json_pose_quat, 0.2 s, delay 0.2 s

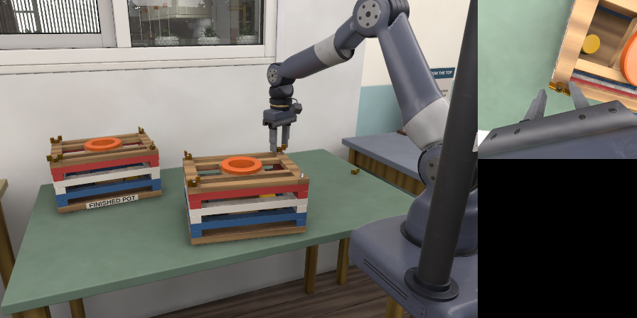R 541 167 188, 0 0 -100, -41 91 0, 46. Base. Camera -453 674 549, 88 -33 -34, -35 -94 0
{"arm": {"position": [0.541, 0.167, 0.188], "rotation": [0.001, 0.210, -0.978, 0.002], "gripper": 0.046}, "base": [0.000, 0.000, 0.000]}

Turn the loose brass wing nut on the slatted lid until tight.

{"arm": {"position": [0.575, 0.143, 0.188], "rotation": [0.000, 0.302, -0.953, -0.001]}}
